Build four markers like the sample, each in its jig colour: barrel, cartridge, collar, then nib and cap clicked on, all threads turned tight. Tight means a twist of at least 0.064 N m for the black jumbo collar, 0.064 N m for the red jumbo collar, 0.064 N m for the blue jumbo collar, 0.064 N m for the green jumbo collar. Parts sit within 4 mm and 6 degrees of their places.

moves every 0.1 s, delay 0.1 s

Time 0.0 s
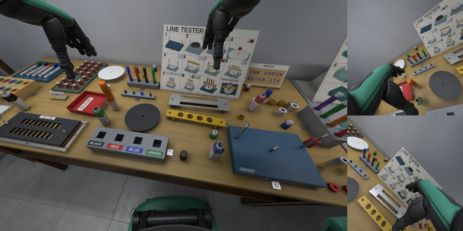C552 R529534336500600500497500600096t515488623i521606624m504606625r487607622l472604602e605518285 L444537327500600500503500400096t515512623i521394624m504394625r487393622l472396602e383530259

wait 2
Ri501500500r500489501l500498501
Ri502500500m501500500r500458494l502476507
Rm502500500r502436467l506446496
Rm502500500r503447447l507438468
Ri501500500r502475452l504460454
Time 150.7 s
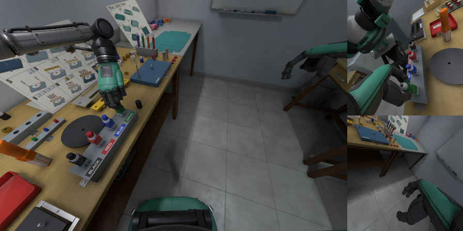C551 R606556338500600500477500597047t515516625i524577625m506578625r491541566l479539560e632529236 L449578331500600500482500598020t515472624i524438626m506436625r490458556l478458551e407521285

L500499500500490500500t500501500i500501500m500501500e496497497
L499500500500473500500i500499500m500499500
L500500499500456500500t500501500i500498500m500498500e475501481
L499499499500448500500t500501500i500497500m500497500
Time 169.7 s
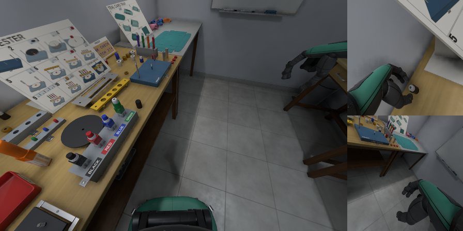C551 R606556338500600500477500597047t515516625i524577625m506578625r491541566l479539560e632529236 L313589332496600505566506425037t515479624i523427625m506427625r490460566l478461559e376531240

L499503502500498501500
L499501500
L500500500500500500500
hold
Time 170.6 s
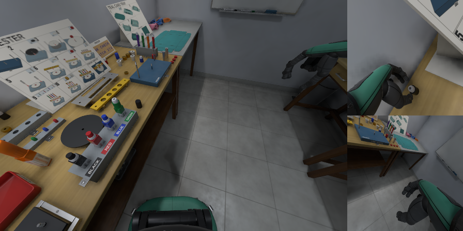C551 R606555338500600500477500597047t515516625i524577625m506578625r491541566l479539560e632529236 L313590333496600505568507427037t515479624i523427625m506427625r490460566l478461559e377531242

L500506500i500499500
L500512500t500493499i500502500m500503499r500500499
L499517500t500499500i500501500m500502500r500500501
L499519500t500493499i500503500m500504499r500500499
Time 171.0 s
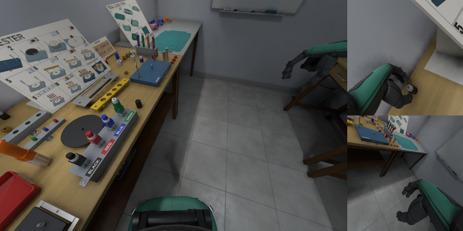C551 R606555338500600500477500597047t515516625i524577625m506578625r491541566l479539560e632529236 L313594333496600505568507427034t515476624i523428625m506428625r490460565l478461559e377532243

L500518500t501485497i500508499m500508498r500500497l501500497
L500513500t500502500i501500500m500499500r500500501l501500500
L500507500t500506501r500500501l500500501
Lt499510502i500496501m501495502
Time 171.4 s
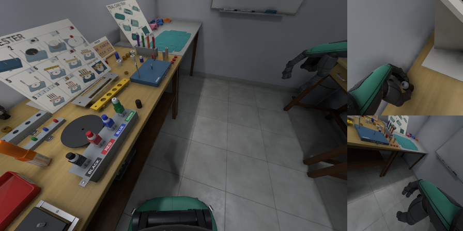C551 R606555338500600500477500597047t515516625i524577625m506578625r491541566l479539560e632529236 L312601333496600505568507427025t515471623i524431625m506432624r490460565l479461558e377533245

L500500500t500505501l500500501
hold
Li500501500m500501500
hold
L500499500t500499500
L500499501
hold
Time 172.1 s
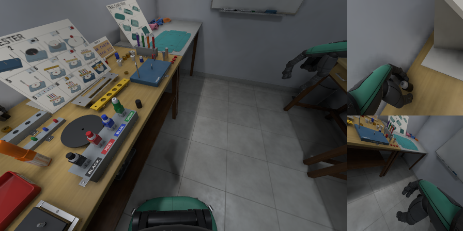C551 R606555338500600500477500597047t515516625i524577625m506578625r491541566l479539560e632529236 L312601333496600505568507427035t515478624i524429626m507429626r490460566l479461560e378534245

hold
hold
Lt500495500i500506500m500506500
hold
Lt500495500i500506500m500506500
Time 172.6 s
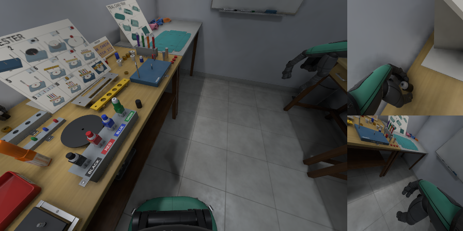C551 R606555338500600500477500597047t515516625i524577625m506578625r491541566l479539560e632529236 L312601333496600505568507427029t515475624i524431626m507431626r490460566l479461560e378534245

Lt500495500i500506500m500506500
Li500506500m500506500
Lt500499499i500502499m500501499
Lt500493498i499502499m499502498r500500499l500500499
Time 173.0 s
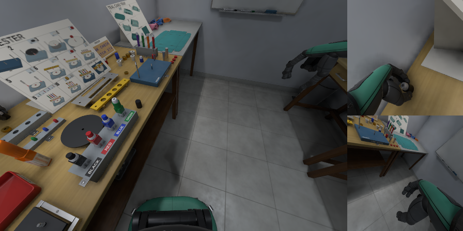C551 R606555338500600500477500597047t515516625i524577625m506578625r491541566l479539560e632529236 L312601333496600505568507427022t515473625i524437626m507437626r490460566l479461560e378534245

Lt501487496i499504498m499504497r500500497l500500497
Lt501484495i499506498m499507497l501500497
Lt501485496i499507498r500500497
Lm500507498r500500497l501499498
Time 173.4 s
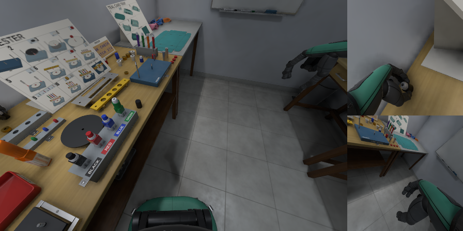C551 R606555338500600500477500597047t515516625i524577625m506578625r491541566l479539560e632529236 L312601333496600505568507427020t515471624i524436625m506437625r490460563l479461557e378534245

Lt501487497l501500498
L500494499r500500497l500500498
L500485499r500500497l500500498
L501475493500501500500
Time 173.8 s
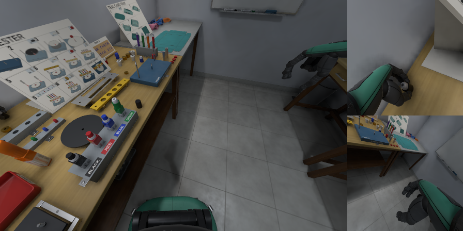C551 R606555338500600500477500597047t515516625i524577625m506578625r491541566l479539560e632529236 L313600333496600505568507427020t515471624i524437625m506437625r490460561l479460555e378533244

L503467483500502500500t501486496r500499497l500499498
L510463475500503500500
L520463471500503499500
L531466472500504499500r499499499l500499498
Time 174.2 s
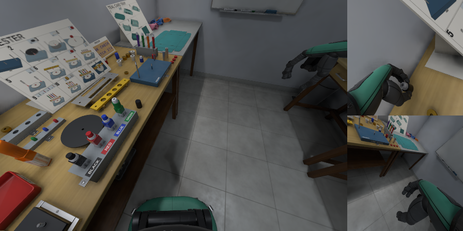C551 R606555338500600500477500597047t515516625i524577625m506578625r491541566l479539560e632529236 L316585325496600506565507425020t515471624i524437625m506437625r490459557l479459552e375532233

L540472477500505500500
L547479482499505500500
L552486487499504499500r500498499e505511472
L555492491499504499500e506511478
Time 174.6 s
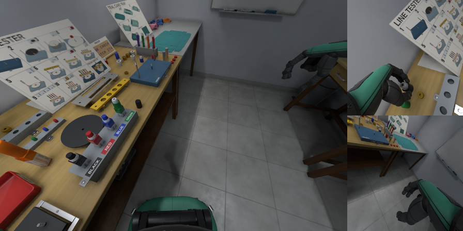C551 R606555338500600500477500597047t515516625i524577625m506578625r491541566l479539560e632529236 L330574317495600506561508421020t515471624i524437625m506437625r490459556l478459551e376535214

L556494494499504499500e504508484
L556493497500504499500
L557496497499505499500
L557495500499505499500
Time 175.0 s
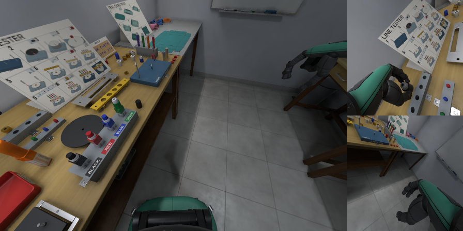C551 R606555338500600500477500597047t515516625i524577625m506578625r491541566l479539560e632529236 L357571314495600507556508418020t515471624i524437625m506437625r490457556l478459551e378539206

L557495502499504498500e499499502
L556494502499504499500e498499507
L556494503499505499500e497498513
L556494504500505499500
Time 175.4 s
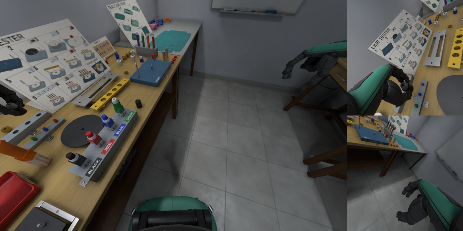C551 R606555338500600500477500597047t515516625i524577625m506578625r491541566l479539560e632529236 L378568314496600506552507415020t515471624i524437625m506437625r490457556l478459551e378538207

L555495504500504499500
L555494505499504500500
L555494506499504500500
L555494506500504499500
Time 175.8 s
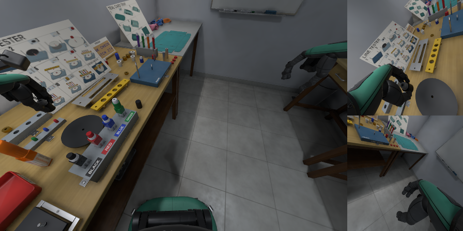C551 R606556338500600500477500597047t515516625i524577625m506578625r491541566l479539560e632529236 L402566316497600506546507412020t515471624i524437625m506437625r490457556l478459551e376535216

L555494506500504499500
L554493506500504500500
L554493507500504500500
Re500501500 L555494508500504500500e513478551
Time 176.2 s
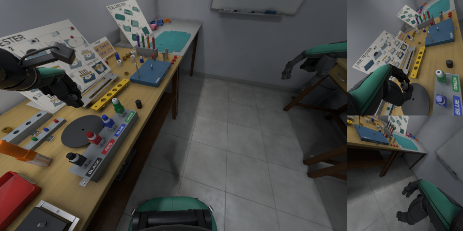C551 R606556338500600500477500597047t515516625i524577625m506578625r491541566l479539560e632529236 L426564319498600507541507409020t515471624i524437625m506437625r490457556l478459551e375529234

L555493508500504500500
L554493508500504500500
L554494508500504499500
L552494508500504500500e531481544
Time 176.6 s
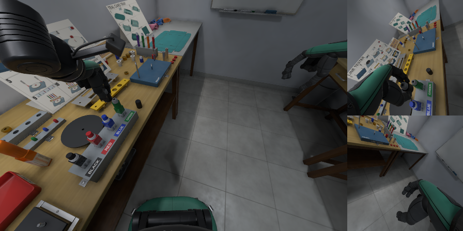C551 R606556338500600500477500597047t515516625i524577625m506578625r491541566l479539560e632529236 L453561323498600507535507407020t515471624i524437625m506437625r490457556l478459551e383519257

L548494507500504500500e531482537
L540494506500503500500
L529496505500502499500
L517498503500502499500
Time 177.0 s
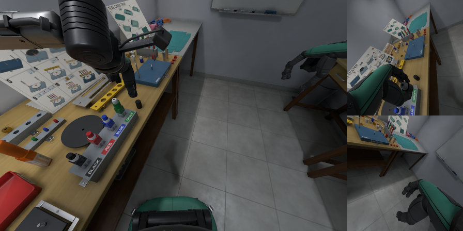C551 R606556338500600500477500597047t515516625i524577625m506578625r491541566l479539560e632529236 L471559326498600507531507405020t515471624i524437625m506437625r490457556l478459551e396512274

L506499501
hold
hold
hold
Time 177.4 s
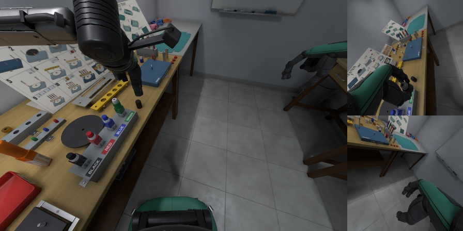C551 R606556338500600500477500597047t515516625i524577625m506578625r491541566l479539560e632529236 L475558326499600506529507405020t515471624i524437625m506437625r490457556l478459551e400512277

B500499501
B501497505
B502494511
B504491518
B505487524
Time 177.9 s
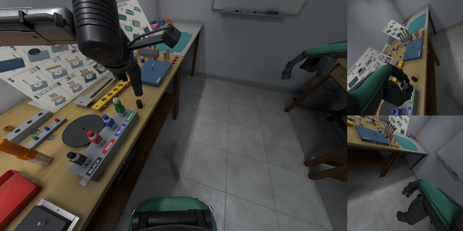C551 R606556338500600500477500597047t515516625i524577625m506578625r491541566l479539560e632529236 L475558326499600507529507405020t515471624i524437625m506437625r490457556l478459551e400512277

B506484530
L501500500 B507481535
B509479541
B510476546
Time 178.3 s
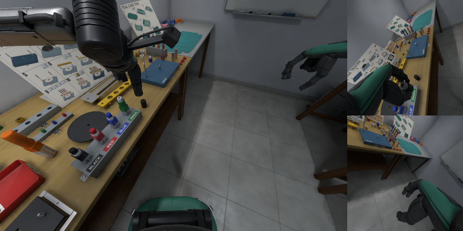C551 R606556338500600500477500597047t515516625i524577625m506578625r491541566l479539560e633529238 L475558326499600507529507405020t515471624i524437625m506437625r490457556l478459551e400512276

B511473551
B512471556
B513469561
B514466565
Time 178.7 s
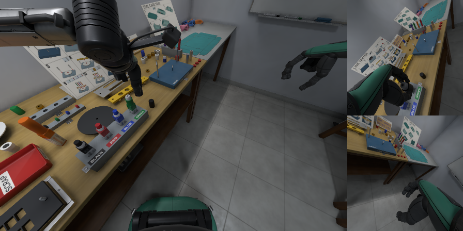C551 R606556338500600500477500597047t515516625i524577625m506578625r491541566l479539560e633529239 L475558326499600507529507405020t515471624i524437625m506437625r490457556l478459551e400512275

B515464568
B517463572
B518461575
B518460578
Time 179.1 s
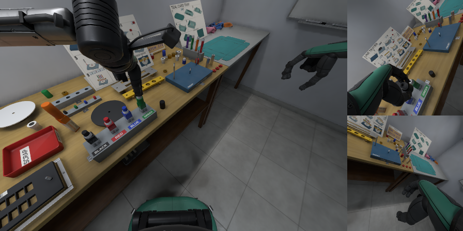C551 R606556338500600500477500597047t515516625i524577625m506578625r491541566l479539560e632529236 L475558326499600507529507405020t515471624i524437625m506437625r490457556l478459551e399512277

Lt500487496i498508497 B518459580
B518458582
B519457584
Lt501486496i499507498 B520456585
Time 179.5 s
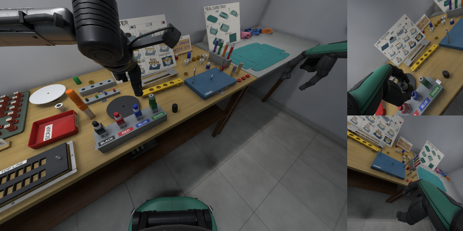C551 R606556338500600500477500597047t515516625i524577625m506578625r491541566l479539560e632529236 L475558326499600507529507405020t515472624i523437625m506437625r490457556l478459551e400512277

B520456585
B519456585
B519456585
B520456584
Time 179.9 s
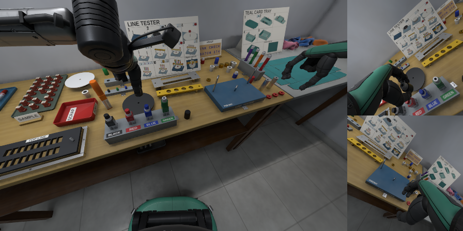C551 R606556338500600500477500597047t515516625i524577625m506578625r491541566l479539560e631529236 L475558326499600506529507405020t514472624i523437625m506437625r490457556l478459551e399512277

B519457583
B519458582
B518459580
B518460577
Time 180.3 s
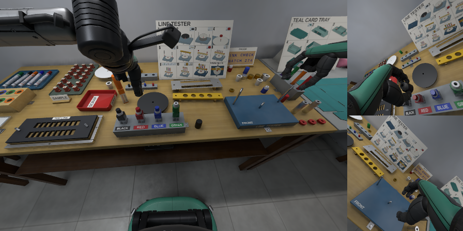C551 R606556338500600500477500597047t515516625i524577625m506578625r491541566l479539560e631529236 L475558326499600507529507405020t514472624i523437625m506437625r490457556l478459551e399512277

B517462574
B516463571
B515465568
B514467564
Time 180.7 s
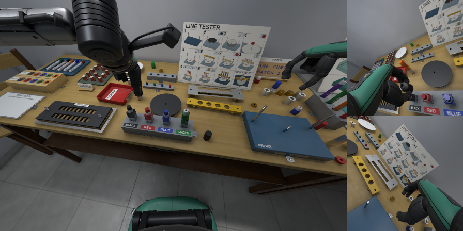C551 R606556338500600500477500597047t515516625i524577625m506578625r491541566l479539560e632529236 L475558326499600507529507405020t514472624i523437625m506437625r490457556l478459551e399512277

B513469559
B511472554
B510474550
B509477545
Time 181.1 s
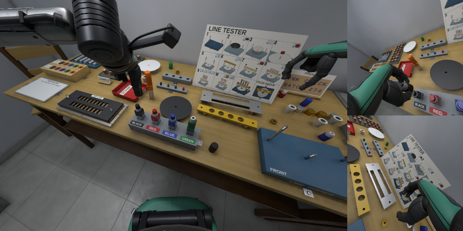C551 R606556338500600500477500597047t515516625i524577625m506578625r491541566l479539560e632529236 L475558326499600506529507405020t514472624i523437625m506437625r490457556l478459551e399512276

B509479539
B507482533
B506485528
B504489522
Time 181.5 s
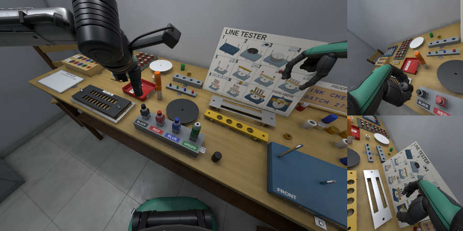C551 R606556338500600500477500597047t515516625i524577625m506578625r491541566l479539560e632529238 L475558326499600507529507405020t514472624i523437625m506437625r490457556l478459551e400512276

B503492516
B502495510
hold
hold
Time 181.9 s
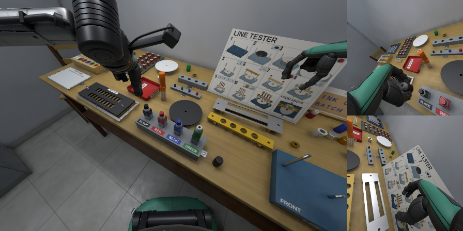C551 R606556338500600500477500597047t515516625i524577625m506578625r491541566l479539560e632529236 L475558326499600507529507405020t514472624i523437625m506437625r490457556l478459551e400512277

hold
hold
hold
hold
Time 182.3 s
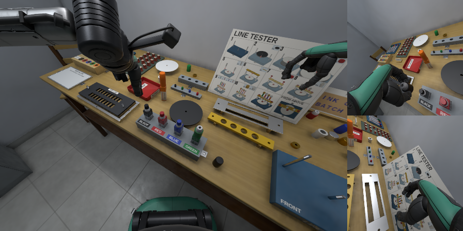C551 R606556338500600500477500597047t515516625i524577625m506578625r491541566l479539560e632529236 L475558326499600507529507405020t514472624i523437625m506437625r490457556l478459551e400512277

L502505500500501500500
L504511499500502500500
L506517499500502500500
L507519500500502500500
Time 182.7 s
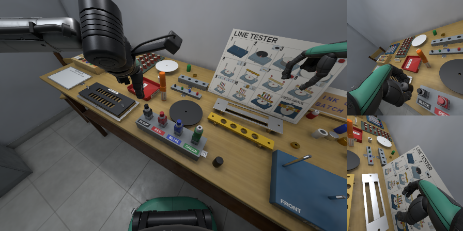C551 R606556338500600500477500597047t515516625i524577625m506578625r491541566l479539560e632529236 L477561326499600507527507404020t514472624i523437625m506437625r490457556l478459551e400513277

L505516500500502500500
L503511500
L501507499
L500503499
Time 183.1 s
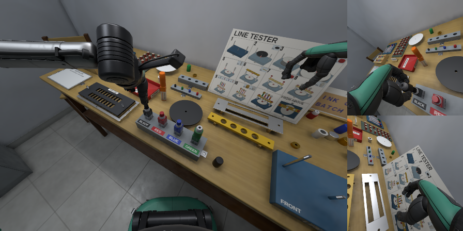C551 R606556338500600500477500597047t515516625i524577625m506578625r491541566l479539560e632529236 L479568326499600507525507403020t514472624i523437625m506437625r490457556l478459551e401516279

L500501500
hold
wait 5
L500500499t502486496
hold
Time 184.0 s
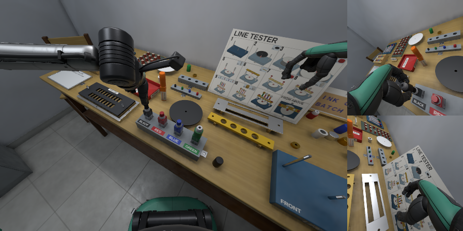C551 R606556338500600500477500597047t515516625i524577625m506578625r491541566l479539560e632529236 L479568326499600507525507403020t514472624i523437625m506437625r490457556l478459551e401516279

hold
hold
L499504501500501501500
L499508502499501501500
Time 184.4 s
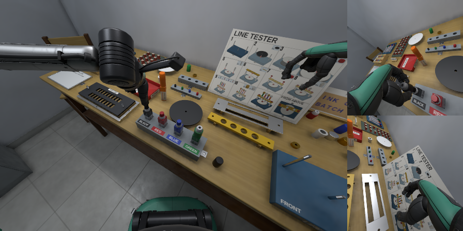C551 R606556338500600500477500597047t515516625i524577625m506578625r491541566l479539560e632529236 L479569326499600507525507403020t515472624i523437625m506437625r490457556l478459551e401516279

L500509502499500501500
L500509501
L500509501e501500501
L500508500
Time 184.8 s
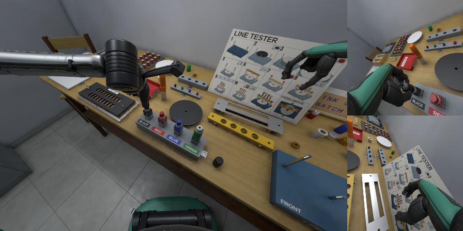C551 R606556338500600500477500597047t515516625i524577625m506578625r491541566l479539560e632529236 L478573327498600506525506403020t515472624i523437625m506437625r490457556l478459551e402518280

L500505500500500500500
L500505499
L500505500
L500504500
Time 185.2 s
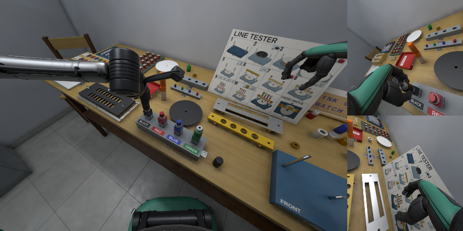C551 R606556338500600500477500597047t515516625i524577625m506578625r491541566l479539560e632529236 L478576327498600505525506403020t515472624i523437625m506437625r490457556l478459551e402518281

L500503500
L500503499
hold
L500501500
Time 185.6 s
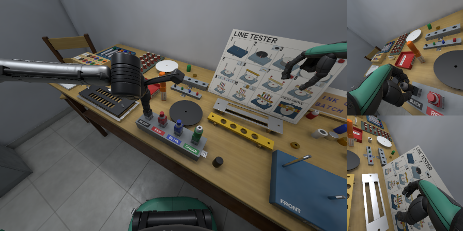C551 R606556338500600500477500597047t515516625i524577625m506578625r491541566l479539560e632529236 L479577327498600505525506403020t515472624i523437625m506437625r490457556l478459551e402519281

hold
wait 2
L499501500500503500500
L499501500499509500500t501487497i499506499m500507497
L500501499499525501500
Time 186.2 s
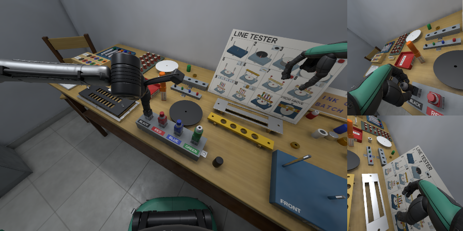C551 R606556338500600500477500597047t515516625i524577625m506578625r491541566l479539560e632529236 L478577327498600506523506403020t515472624i523437625m506437625r490457556l478459551e402519281

L500502499499541502500e472504473
L499502499498549503500
L499501499498550502500
L499501499499547501500
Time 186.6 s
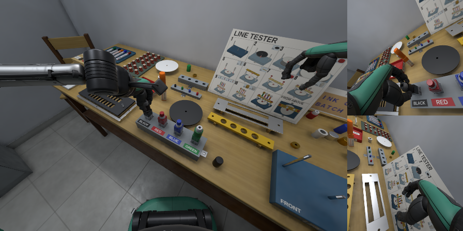C551 R606556338500600500477500597047t515516625i524577625m506578625r491541566l479539560e632529236 L479577327497600505472504404020t515472624i523437625m506437625r490457556l478459551e392520271

L499502499499545501500
L499501499499544502500e499503498
L499501500499543502500
L499501500499545502500
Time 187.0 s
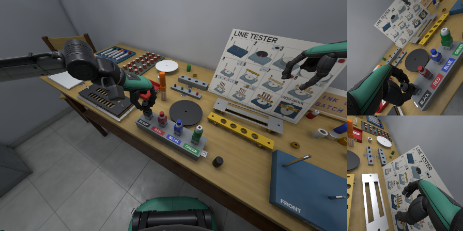C551 R606556338500600500477500597047t515516625i524577625m506578625r491541566l479539560e632529236 L478577327497600505418500443020t515472624i523437626m506437625r490457556l478459551e388523266

L499501500498547502500t500487497m500505498
L499501500498549502500e520507525
L500501500498550502500
L500501500499550502500
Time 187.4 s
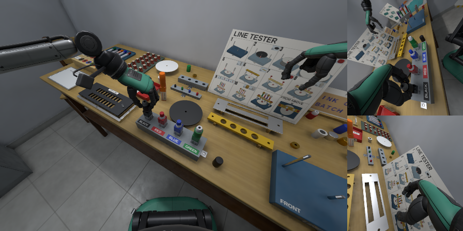C551 R606556338500600500477500597047t515516625i524577625m506578625r491541566l479539560e632529236 L478577327497600505400497507020t515472624i523437626m506437625r490457556l478459551e393526273

L499501500499550502500e534503530
L499500500499550503500
L500500501499550503500
L500500501498546503500e537497521
